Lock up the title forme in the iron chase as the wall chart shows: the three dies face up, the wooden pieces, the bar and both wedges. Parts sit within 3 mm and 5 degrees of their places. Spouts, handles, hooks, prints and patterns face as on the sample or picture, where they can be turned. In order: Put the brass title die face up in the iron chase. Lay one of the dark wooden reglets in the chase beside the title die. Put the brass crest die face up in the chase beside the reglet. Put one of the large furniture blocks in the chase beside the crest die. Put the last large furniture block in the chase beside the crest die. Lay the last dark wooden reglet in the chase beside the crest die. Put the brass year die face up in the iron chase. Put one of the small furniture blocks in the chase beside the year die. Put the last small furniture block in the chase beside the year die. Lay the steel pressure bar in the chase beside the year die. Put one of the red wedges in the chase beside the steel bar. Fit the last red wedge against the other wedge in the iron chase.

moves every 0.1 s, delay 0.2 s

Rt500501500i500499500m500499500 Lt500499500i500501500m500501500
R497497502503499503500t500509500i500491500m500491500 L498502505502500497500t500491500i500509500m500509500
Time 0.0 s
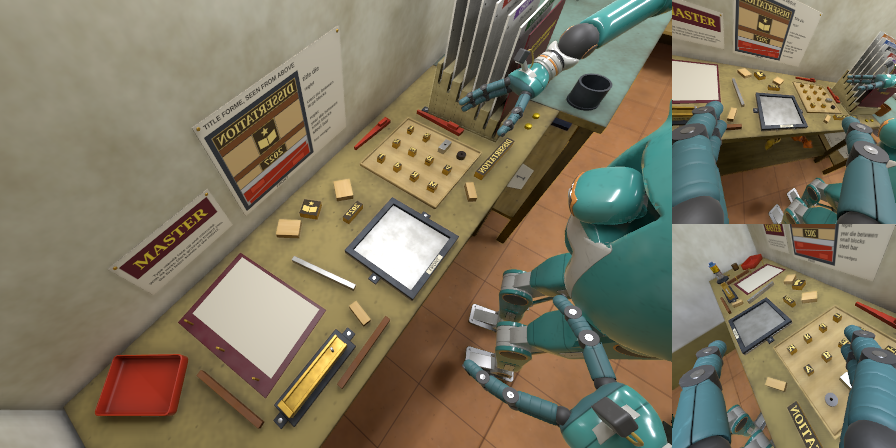C559 R577632403420548464470520593126t500425646i512574647m488574647e692593453 L551612270459536584581472552126t500575645i512426647m488426647e626640195

R491492506507497507500t500512500i500488500m500488500 L496504512506501492500t500488500i500512500m500512500
R483485510514494514500t500511500i500489500m500489500 L492507525513502485500t500489500i500511500m500511500
R475478511523491522500t500508499i500490499m500490499 L489511539519503477500t500492500i500511500m500511500
R472477506526489524500t500507500i500489500m500489500 L488514546520504473500t500493500i500511500m500511500
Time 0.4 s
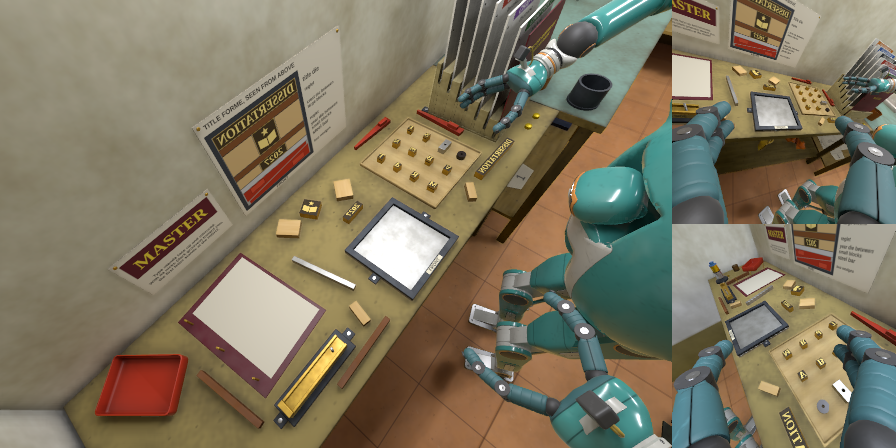C559 R573628405417543465464505593109t500436646i512562647m488562647e690591454 L550614276464532588577457547109t500564646i512437647m488437647e622641195

R473480498525488520500t500506500i500489500m500489500 L490514544517504473500t500494500i500511500m500511500
R476482492525488518500t500506500i500488500m500488500 L492513542515503475500t500494500i500511500m500511500
R480487485522489514500t500507500i500489500m500489500 L494511537512503478500t500494500i500511500m500511500
R483492478519489510500t500508500i500489500m500489500e471513506 L496510532509503481500t500493500i500511500m500511500
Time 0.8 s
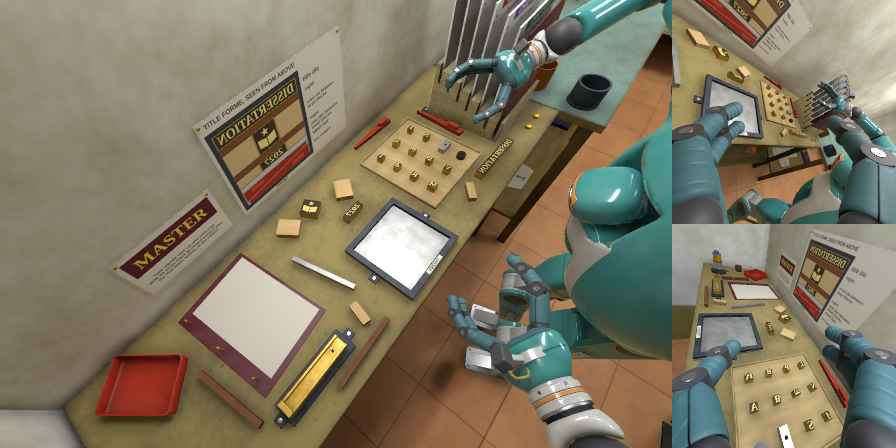C559 R562619405412531464454458578088t500444646i512549647m488549647e681591456 L546620295480519596554421527089t500556646i512450647m488450647e610644198

R484494475517488507500t500508500i500495500m500495500e470517506 L497510529507503483500t500492500i500511500m500511500
R484495473518488506500t500509500i500495500m500495500e465520504 L497510530507503483500t500491500i500512500m500512500
R484499464522485504500t500509500e454524502 L498512537507503480500t500491500i500512500m500512500
R484504454525481501500t500501500i500497500m500497500e439531497 L499515544506504476500t500491500i500511500m500511500
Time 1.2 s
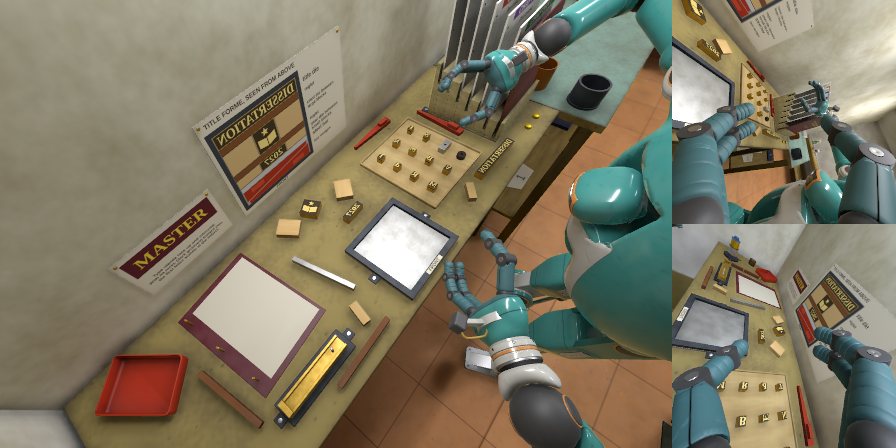C559 R554616395415531458449434554070t500453646i512540647m488540647e667597459 L545624309489511599531406514067t500547646i512463647m488463647e600647203

R487510453528479496500t500513498i500487498m500487498e430520492 L501516548504505474500t500491500i500506500m500506500
R492517459531479490500t500503499i500497499m500497499e427500486 L503518551502505473500t500489500i500504500m500504500
R496522477533482483500t500514498i500492499m500492499 L507519553500504474500t500488500
R499524502534488477500t500497501i500507501m500507501 L510519554497503474500t500492498i500507498m500507498
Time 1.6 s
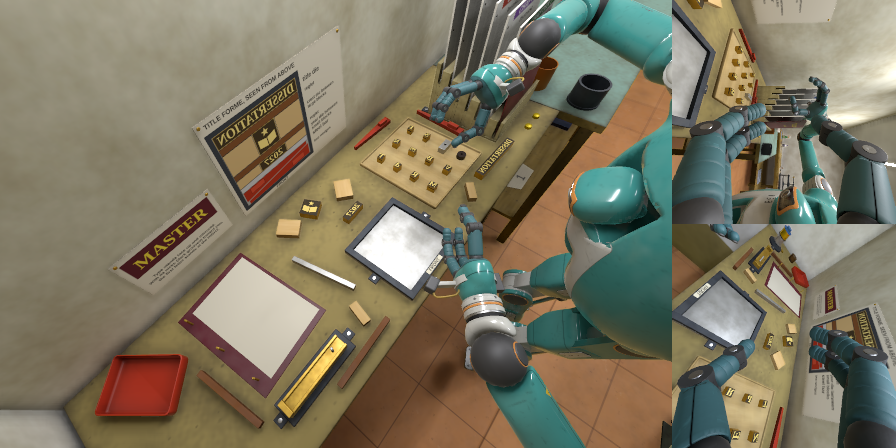C559 R548622376432555452434425508051t500463645i512532646m488532646e639605457 L546631329500507600494400507046t500536646i512473647m488473647e586650212

R500502502500500500500i500506501m500506501 L498499496500500502500t500497500i500501500m500501500e503500497
Rt500494501 Lt500493498i500504499m500504499
Lt500484495i500510497m500510497
Lt500475491i500517494m500517494
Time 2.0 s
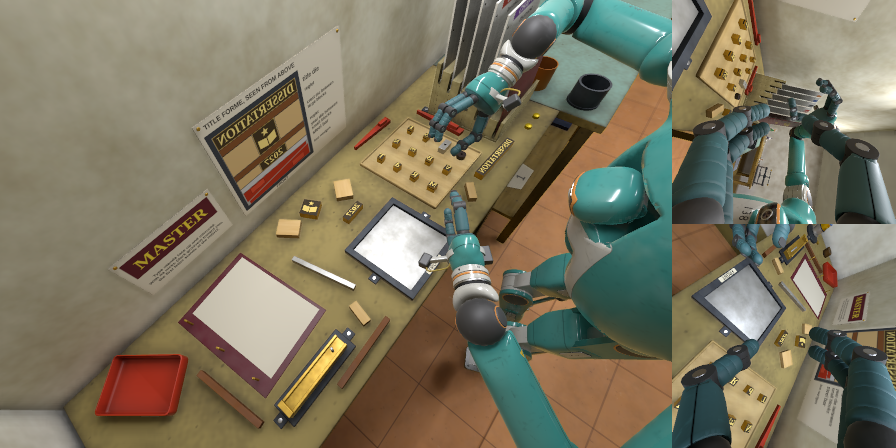C559 R549624374438564455430429497059t500461646i512537647m488537647e634604455 L548633334502507600487401507032t500526645i512477646m488477646e583651215

Lt500479492i500515495m500515495
R499501501500500500500 Lt500512504i500491503m500491503
Lt500521507i500484505m500484505
R498500501
